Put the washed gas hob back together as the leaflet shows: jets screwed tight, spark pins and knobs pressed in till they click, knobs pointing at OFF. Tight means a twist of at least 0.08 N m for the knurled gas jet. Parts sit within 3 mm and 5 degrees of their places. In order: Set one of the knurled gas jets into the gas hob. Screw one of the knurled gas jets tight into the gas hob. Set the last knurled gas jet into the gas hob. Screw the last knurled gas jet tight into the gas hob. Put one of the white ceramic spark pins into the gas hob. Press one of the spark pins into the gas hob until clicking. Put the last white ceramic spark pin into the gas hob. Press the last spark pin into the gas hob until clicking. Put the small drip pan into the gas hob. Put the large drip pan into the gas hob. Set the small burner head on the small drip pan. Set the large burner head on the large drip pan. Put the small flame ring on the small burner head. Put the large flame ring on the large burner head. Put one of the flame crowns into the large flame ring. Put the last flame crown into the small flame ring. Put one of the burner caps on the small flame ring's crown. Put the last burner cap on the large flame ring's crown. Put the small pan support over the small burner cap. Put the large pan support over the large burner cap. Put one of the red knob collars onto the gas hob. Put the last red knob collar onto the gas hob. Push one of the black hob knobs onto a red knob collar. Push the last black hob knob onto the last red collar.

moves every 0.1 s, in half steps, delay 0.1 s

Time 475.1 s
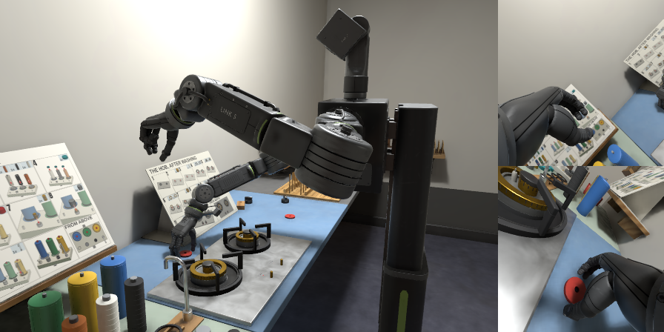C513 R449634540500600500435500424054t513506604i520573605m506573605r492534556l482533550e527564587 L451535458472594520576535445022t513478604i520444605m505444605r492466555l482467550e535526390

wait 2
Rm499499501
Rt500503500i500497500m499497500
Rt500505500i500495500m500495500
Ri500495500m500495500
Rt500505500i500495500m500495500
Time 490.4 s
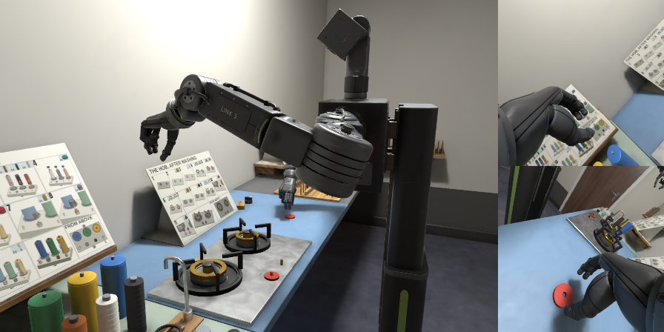C513 R546623631500600499465499407053t512506605i520572605m505572605r492533555l482533550e607534638 L451535458472594520576535445022t513478604i520444605m505444605r492466555l482467550e535526390

R502538499502498501500
R502550499e467514506
R500546500e472514503
R502530501e483508502
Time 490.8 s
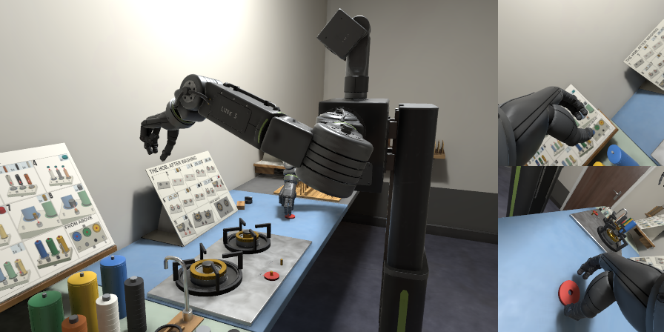C513 R546631631500600500465500406053t512506605i520572605m505572605r492533555l482533550e602536639 L451535459472594520576535445022t513478604i520444605m505444605r492466555l482467550e535526390

hold
hold
hold
hold
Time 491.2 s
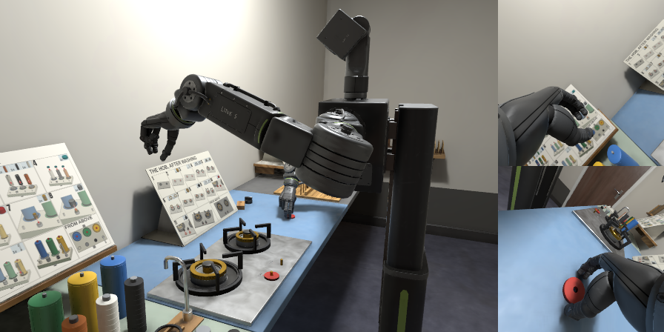C513 R546633631500600500465500406053t512506605i520572605m505572605r492533555l482533550e601537639 L451535458472594520576535445022t513478604i520444605m505444605r492466555l482467550e535526390

R500500500
R500502500
R500506500
R502508499
R502508499
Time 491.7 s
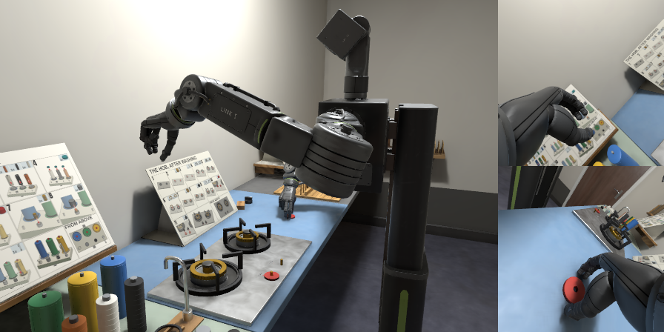C513 R546633631500600500465500406053t512506605i520572605m505572605r492533555l482533550e601538639 L451535458472594520576535445022t513478604i520444605m505444605r492466555l482467550e535526390

hold
R502498501
Rt501500500
hold
hold
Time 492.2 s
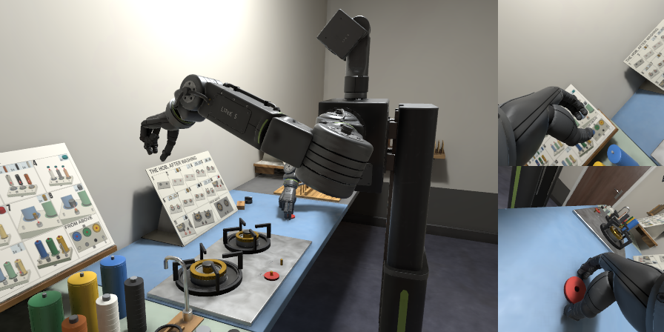C513 R546634631500600500465500406054t512506605i520572605m505572605r492533555l482533550e601538639 L451535458472594520576535445022t513478604i520444605m505444605r492466555l482467550e535526390

hold
R501500498
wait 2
Rt500503500i500497500m500497500
Rt500505500i500495500m500495500
hold
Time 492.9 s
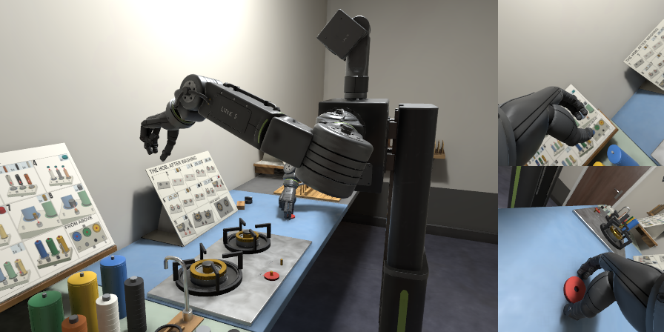C513 R546634631500600500465500406051t513507605i520571605m505571605r492533555l482533550e601538639 L451535458472594520576535445022t513478604i520444605m505444605r492466555l482467550e535526390

R502500501t500505500i500495500m500495500
Rt500504500i500495500m500495500
Rt500504500i500495500m500495500
Rt500504500i500495500m500495500
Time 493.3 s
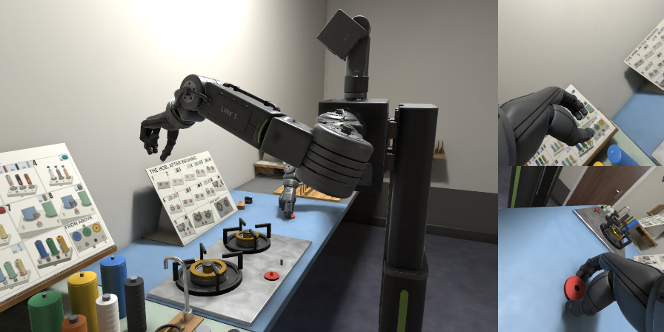C513 R546634631500600500465500406041t513512605i520566605m505565605r492533555l482533550e601538639 L451535458472594520576535445022t513478604i520444605m505444605r492466555l482467550e535526390

Rt500499500i500495500m500501500
Ri500495500m500501500
Rt500503500i500499500m500499500
Rt500508499i499498499m500496499r500501499l500500498
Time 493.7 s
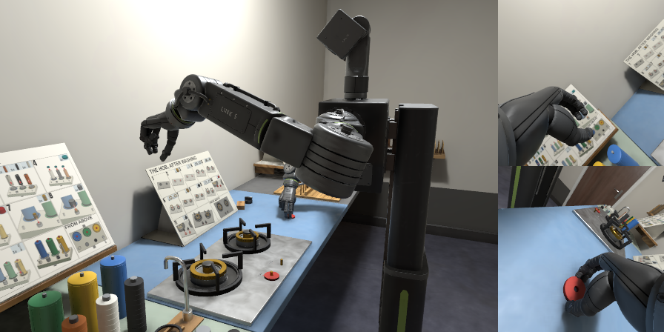C513 R546634631500600500465500406040t513511605i520563606m505564605r492533555l482533550e601538639 L451535458472594520576535445022t513478604i520444605m505444605r492466555l482467550e535526390

Rt500509499r500500498
R502498499t500506500m500497500r500500497
R502490499i500497500l500500498
R502478499
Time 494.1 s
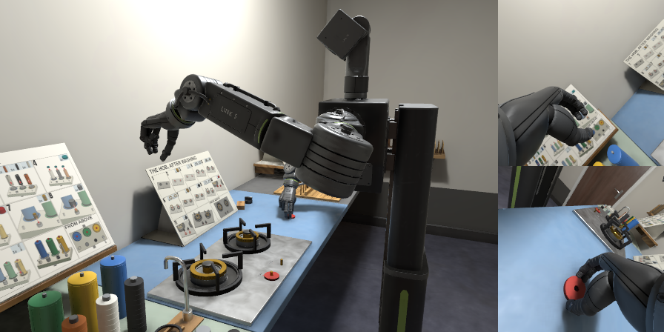C513 R546633631500600500465500406038t513513605i520563605m505563605r492534552l482533548e601537639 L451535458472594520576535445022t513478604i520444605m505444605r492466555l482467550e535526390

R500462500t500505499r500501499l500501498
R501454498
R502466501r500501499
Rt501506499
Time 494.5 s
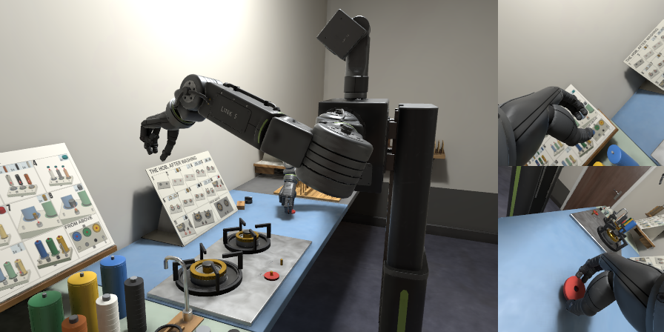C513 R546627631500600501465500406038t513513604i520563605m505563606r492535551l482534546e605535639 L451535458472594520576535445022t513478604i520444605m505444605r492466555l482467550e535526390

Rm500497499
hold
R501498498
Rr500500499
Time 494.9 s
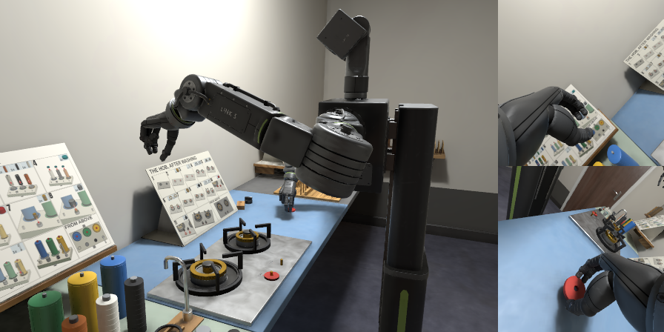C513 R546626631500600500465500406037t513513604i520563605m505563605r492535551l482534546e605535639 L451535459472594520576535445022t513478604i520444605m505444605r492466555l482467550e534526390

R501492498l500500499
R501468498
R499440496
R493412479
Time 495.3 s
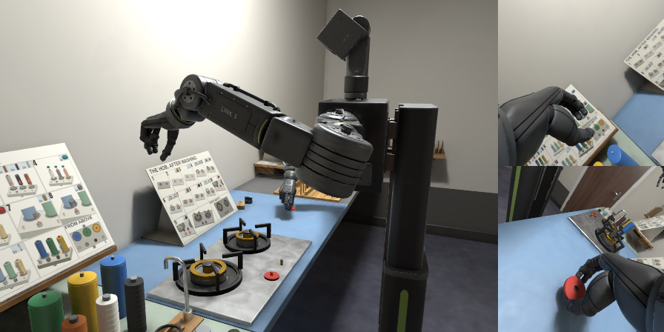C513 R546621631500600500465500406037t513513604i520563605m505563605r492535550l482534545e608533638 L451535459472594520576535445022t513478604i520444605m505444605r492466555l482467550e535526390

R485404457
R470414428500492500500
R461434407498486501500
R453456392498482501500
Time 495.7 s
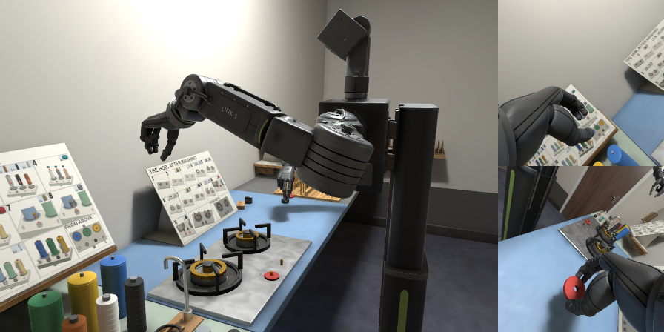C513 R541606620499600501469501405037t513513604i520563605m505563605r492535550l482534545e611530637 L451535458471594520576535445022t513478604i520444605m505444605r492466555l482467550e535526390

R450470385498482501500
R451480381499482502500
R454484380499484502500
R458486379498484501500e418510511
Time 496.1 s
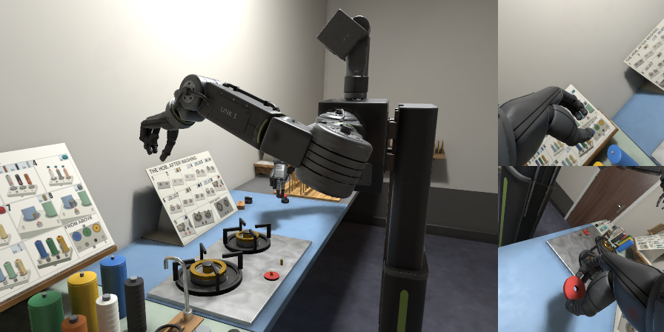C513 R532602599499600501480501402037t513513604i520563605m505563605r492535550l482534545e601533639 L451535458472594520576535445022t513478604i520444605m505444605r492466555l482467550e534526390

R463488376498484501500e411510507
R469492376498484501500
R476496373499482502500
R483500371498484501500
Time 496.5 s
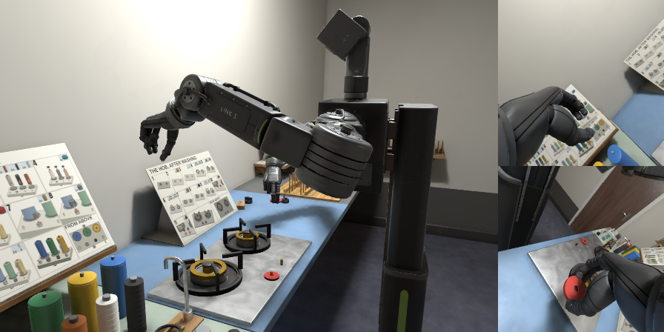C513 R526601580499600500488500401037t513513604i520563605m505563605r492535550l482534545e589534640 L451535458472594520576535445022t513478604i520444605m505444605r492466555l482467550e535526390

R489504371497484503500
R496506368497484503500t499506499e388524470
R502510370498484501500e384524460
R508512370499484502500
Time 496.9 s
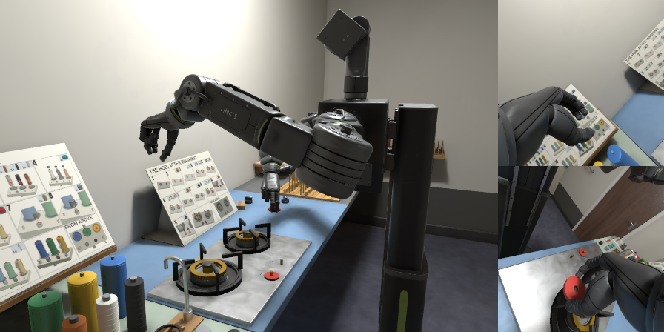C513 R524601557498600500498500400037t513513604i520563605m505563605r492535550l482534545e570539637 L451535458472594520576535445022t513478604i520444605m505444605r492466555l482467550e535526390

R512514371498484501500
R514514371498484501500
R514518373498484501500
R513534381498484501500
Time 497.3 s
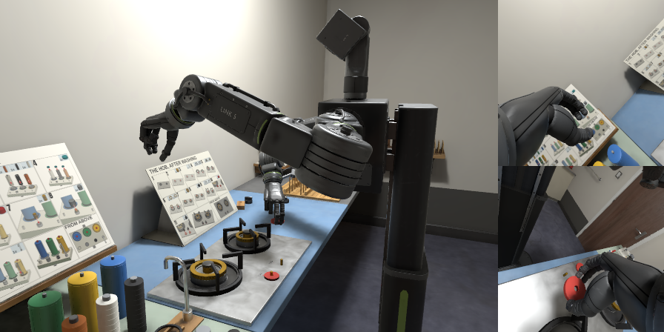C513 R525604531498600499510499400037t512513604i520563605m505563605r492535550l482534545e545546623 L451535458472594520576535445022t513478604i520444605m505444605r492466555l482467550e535526390

R512550395497486503500
R511562430
R507562465499496502500e485540463
R505544491e498522485
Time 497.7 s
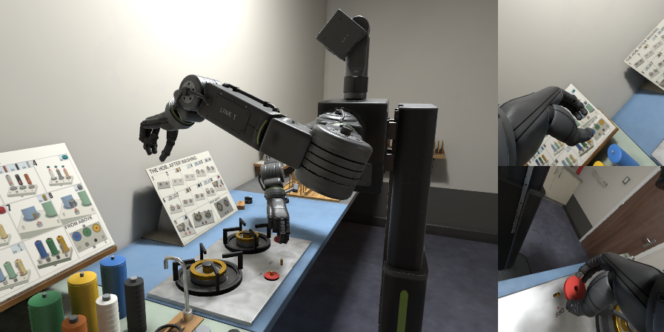C513 R527614517497600498516499401037t512513604i520563605m505563605r492535550l482534545e536555611 L451535458472594520576535445022t513478604i520444605m505444605r492466555l482467550e535526390

Rt501506500e500508494
hold
hold
hold
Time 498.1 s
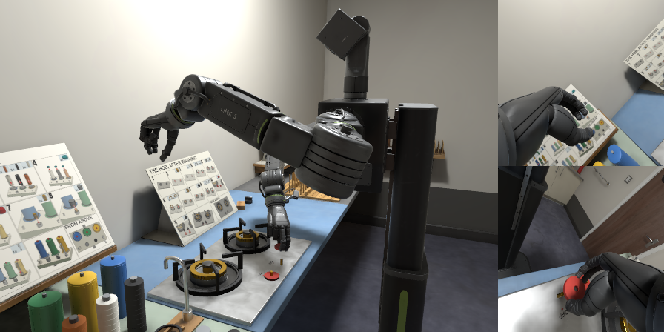C513 R527617516497600498516499401037t513513605i520563605m505563605r492535550l482534545e536556610 L451535458472594520576535445022t513478604i520444605m505444605r492466555l482467550e535526390

R502500501
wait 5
R503498503
hold
hold
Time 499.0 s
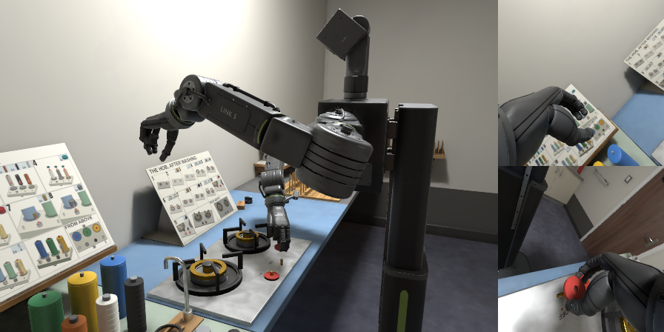C513 R527617516497600498516499401037t513513605i520563605m505563605r492535550l482534545e536556611 L451535458472594520576535445022t513478604i520444605m505444605r492466555l482467550e535526390

hold
R504516501
R504532501501500498500
R503544503
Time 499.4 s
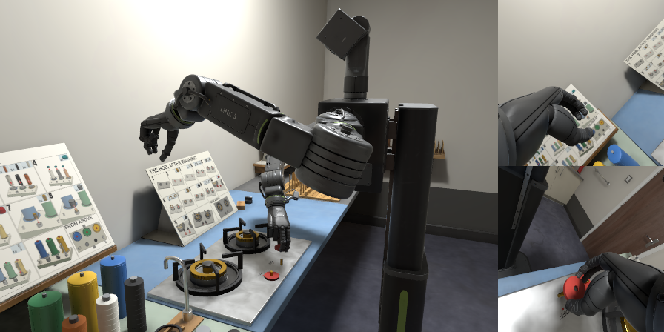C513 R527619517497600498516499401037t513513605i520563605m505563605r492535550l482534545e537557610 L451535458472594520576535445022t513478604i520444605m505444605r492466555l482467550e535526390

R503542503502500499500
R501528502
R502512501
hold
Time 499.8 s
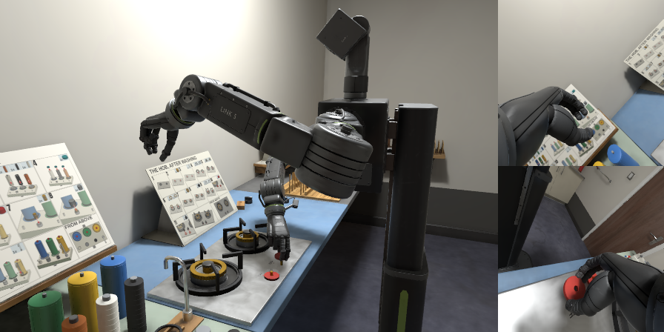C513 R527625517498600500516500401037t513513605i520563605m505563605r492535550l482534545e537560609 L451535458472594520576535445022t513478604i520444605m505444605r492466555l482467550e535526390

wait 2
R504500501
R504506501
R504510501498500499500
R502512501
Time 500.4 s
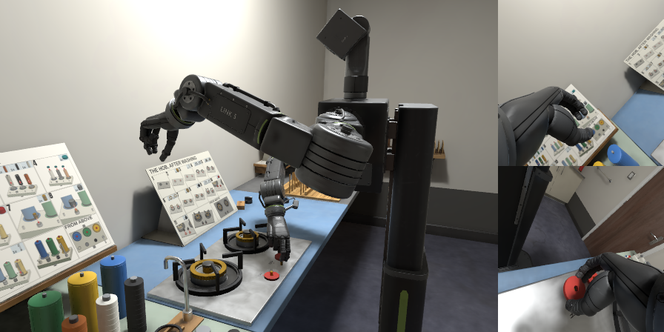C513 R527625517498600500516500401037t513513605i520563605m505563605r492535550l482534545e537560609 L451535458472594520576535445022t513478604i520444605m505444605r492466555l482467550e535526390

R502512501
R502514501
R502514501
R502512501
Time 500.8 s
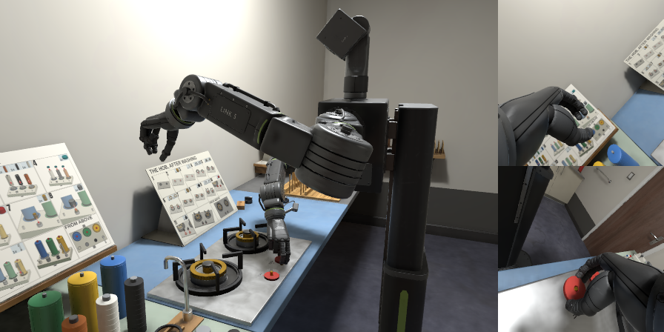C513 R527628517498600499516499401037t513513605i520563605m505563605r492535550l482534545e538562608 L451535458472594520576535445022t513478604i520444605m505444605r492466555l482467550e535526390

R502512501
R502512501
R502510501
hold
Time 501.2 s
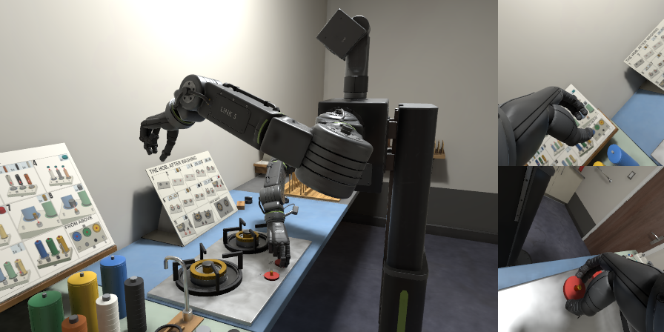C513 R527631517498600499516499401037t513513605i520563605m505563605r492535550l482534545e538563608 L451535458472594520576535445022t513478604i520444605m505444605r492466555l482467550e535526390

R502500501
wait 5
R503500503t500505500
Rt500502500i500499500m500499500
Rt500499500i500501500m500501500
Rt500499500
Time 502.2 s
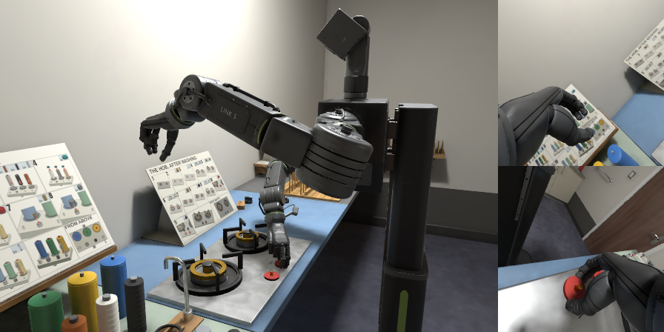C513 R527631517498600499516499401038t513513605i520563605m505563605r492535550l482534545e538563608 L451535458472594520576535445022t513478604i520444605m505444605r492466555l482467550e535526390

Rt500498500i500502500m500502500
Rt500497500i500503500m500502500
Rt500494500i500505500m500505500
Rt500493500i500505500m500505500r500500502l500499502
Rm500504500r500498503l501499502
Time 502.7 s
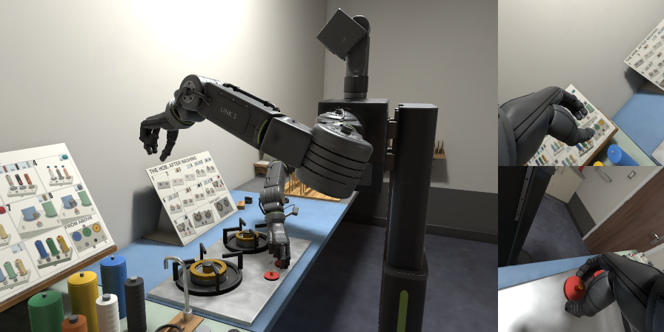C513 R527631517498600499516499401046t513509605i520568606m505568605r492535550l482534545e538563608 L451535458472594520576535445022t513478604i520444605m505444605r492466555l482467550e535526390

R502494501t500496500l501499503
R502470501r500499502
R501440502t500501500r500500502
R499408512t500503500l500500501
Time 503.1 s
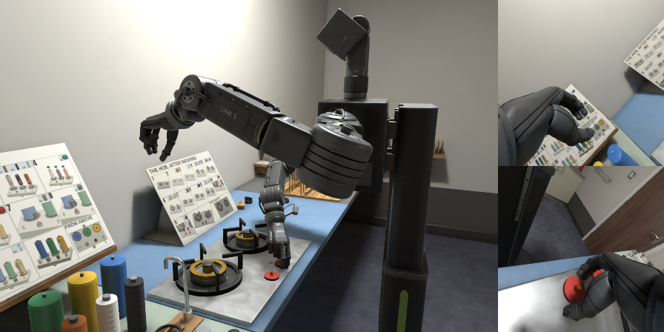C513 R527628517498600499516499401053t513504605i520570605m505570605r492533553l482533548e538561609 L451535458472594520576535445022t513478604i520444605m505444605r492466555l482467550e535526390

R496392524t500501500i499500500r500501502l500500502
R491402541500506500500t500502500i499501500m500501500
R487426555500512500500
R482452568501526498500
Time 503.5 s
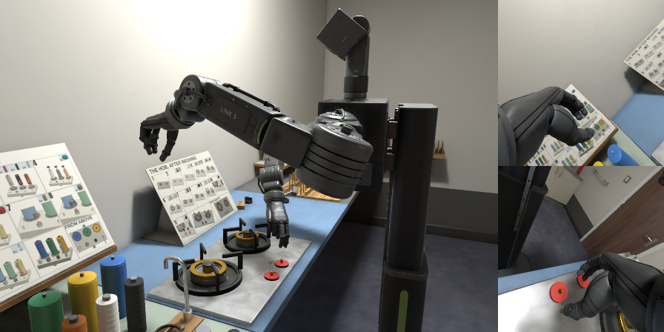C513 R526612520497600499515499401052t513506605i520570605m505570605r492534555l482533550e538553614 L451535458472594520576535445022t513478604i520444605m505444605r492466555l482467550e535526390

R479468577501536498500
R474480595501544498500
R470486610500546500500
R465490621500546500500e597464564
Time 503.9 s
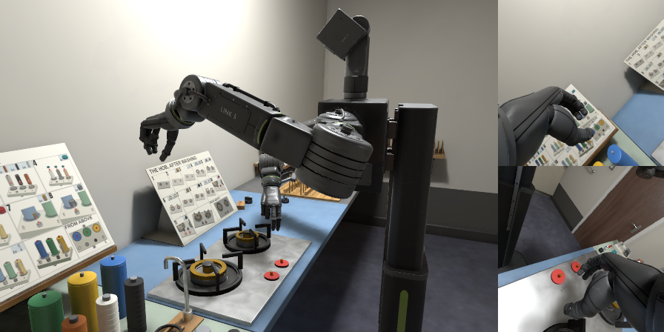C513 R522605534498600499496499400051t513507605i519571605m505571605r492534556l482533550e548547625 L451535458472594520576535445022t513478604i520444605m505444605r492466555l482467550e535526390

R464490625500546500500
R464490625500546500500
R464488625500546500500
R467490624502546499500
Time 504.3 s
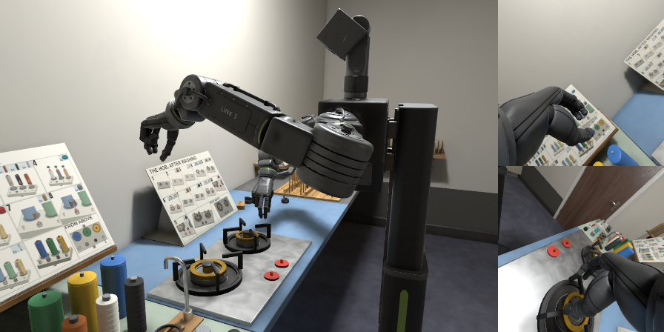C513 R515603558498600499464498407051t513507605i519571605m505571605r492534556l482533550e570540637 L451535458472594520576535445022t513478604i520444605m505444605r492466555l482467550e535526390

R468492624502546499500
R471492623502546501500
R473494621500546500500
R476494620500546500500
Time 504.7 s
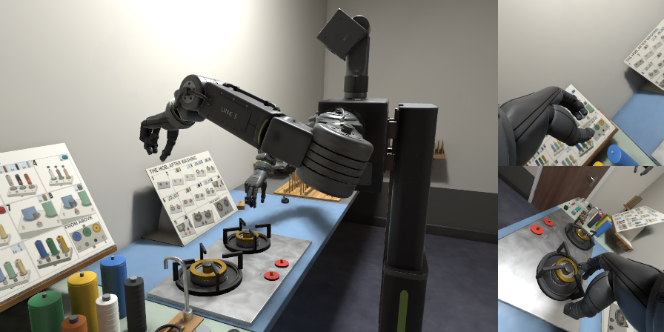C513 R509602580499600500439499421051t513507605i519571605m505571605r492534556l482533550e582537639 L451535458472594520576535445022t513478604i520444605m505444605r492466555l482467550e535526390

R476496618502546501500
R479498617502546501500
R481498617502546501500
R485500616500546500500e522484502
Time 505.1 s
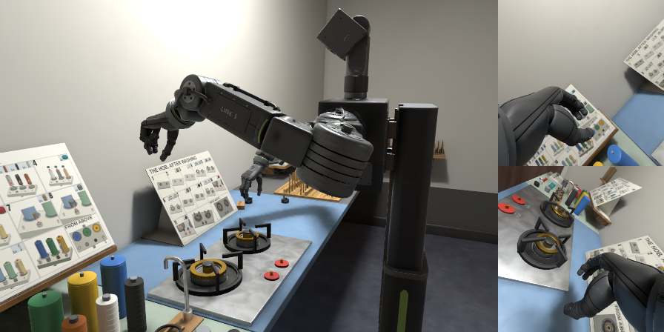C513 R504601601499600500419499441051t513507605i519571605m505571605r492534556l482533550e590535640 L451535458472594520576535445022t513478604i520444605m505444605r492466555l482467550e535526390

R488502615500546500500e518488501
R488502613500546500500
R491504611502546501500
R495506609502546501500
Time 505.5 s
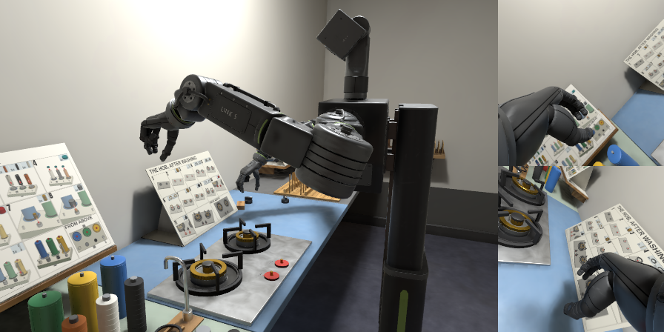C513 R502601622499600500406499466051t513507605i519571605m505571605r492534556l482533550e593533640 L451535458472594520576535445022t513478604i520444605m505444605r492466555l482467550e535526390

R497506609502546501500
R500508608500546500500
R500508606500546500500
R500510606500546500500
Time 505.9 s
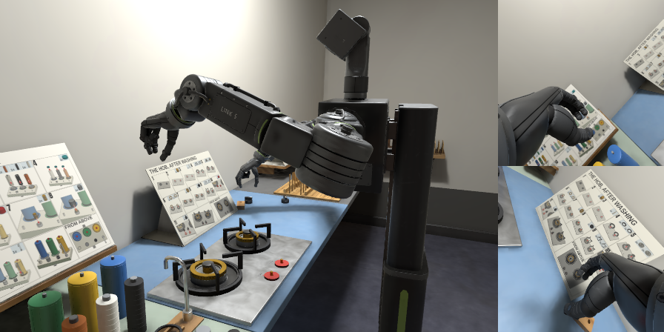C513 R501603642499600500400499494051t513507605i519571605m505571605r492534556l482533550e594534640 L451535458472594520576535445022t513478604i520444605m505444605r492466555l482467550e535526390

R500510606502546499500
R501510604502546499500
R501510602502546501500
R500512591502546501500e473502499
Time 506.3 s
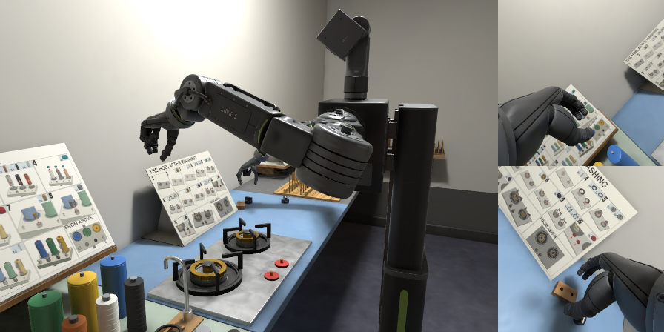C513 R501604659500600500402500519051t513507605i519571605m505571605r492534556l482533550e592534640 L451535458472594520576535445022t513478604i520444605m505444605r492466555l482467550e535526390

R501516579502546501500
R501534573502538501500
R500556568502526501500
R499570549502514501500
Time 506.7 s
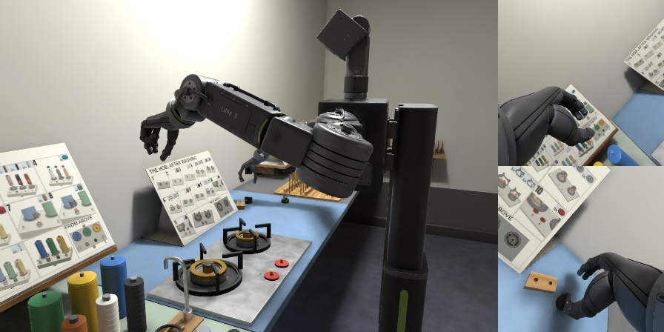C513 R501609676500600499412500547051t513507605i519571605m505571605r492534556l482533550e585537640 L451535458472594520576535445022t513478604i520444605m505444605r492466555l482467550e535526390

R499570527
R500550506
hold
hold
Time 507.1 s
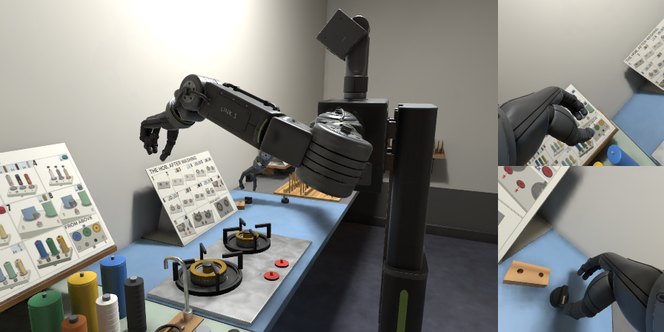C513 R501620681500600500414500551051t513507605i519571605m505571605r492534556l482533550e580542638 L451535459472594520576535445022t513478604i520444605m505444605r492466555l482467550e535526390

R502500499501500498500
hold
hold
hold
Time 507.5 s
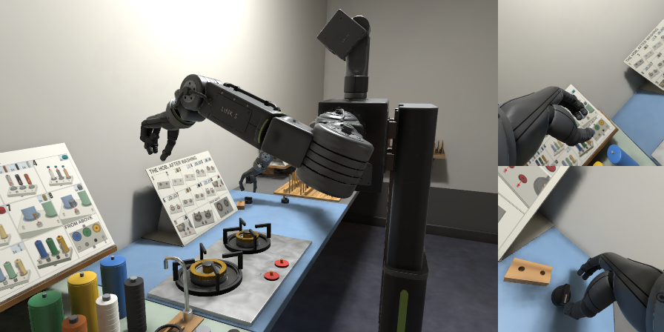C513 R501620681500600500414500551051t513507605i519571605m505571605r492534556l482533550e580542638 L451535458472594520576535445022t513478604i520444605m505444605r492466555l482467550e535526390

hold
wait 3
R501498496
hold
hold
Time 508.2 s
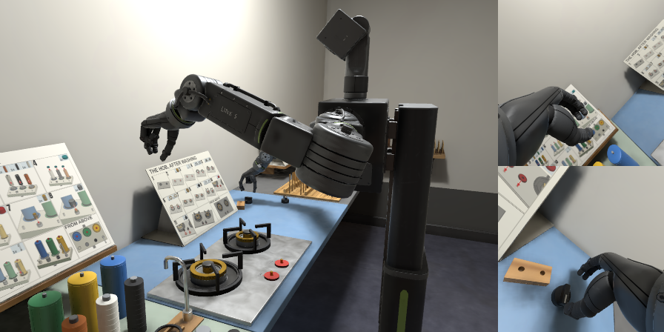C513 R501620681500600500414500551051t513507605i519571605m505571605r492534556l482533550e580542638 L451535458472594520576535445022t513478604i520444605m505444605r492466555l482467550e535526390

hold
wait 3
R502522499
R502546501499502502500
R502560501
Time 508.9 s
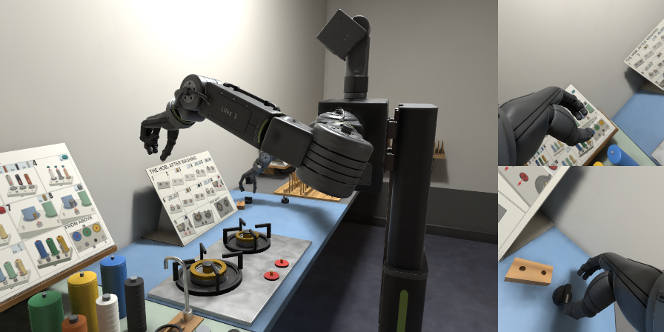C513 R501622681500600500414500551051t513507605i519571605m505571605r492534556l482533550e580542638 L451535458472594520576535445022t513478604i520444605m505444605r492466555l482467550e535526390

R502558501
R501544498
R501530498
hold
